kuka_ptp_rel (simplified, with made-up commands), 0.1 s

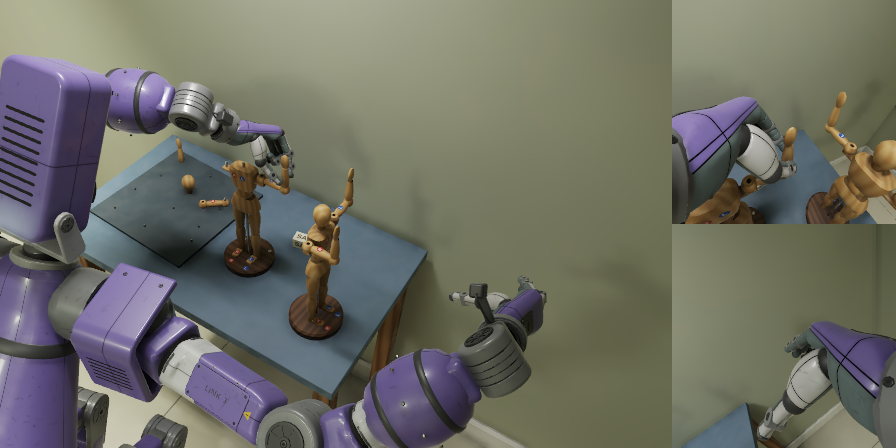R joints 131 111 -48 62 108 -80 29, 311 -695 359, 67 47 -57, 57 -82 0, 96, tips 15 -12 123, 21 106 124, 4 106 125, -13 107 122. L joints 155 1 -88 83 92 -51 82, 492 -267 308, -21 -55 -81, -93 36 0, 6, tips 15 -31 124, 15 -61 125, 6 -44 74, -10 -40 66. Torso joints 230. Base. Camera -340 -616 1094, 68 19 -71, 33 -94 6

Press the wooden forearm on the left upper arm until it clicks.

L: GRIP(5.4)
L: SET_thumb({thumb_x 0.1, thumb_y 2.9, thumb_z 0.1})
L: SET_index({index_x -1.0, index_y -2.3, index_z 0.1})
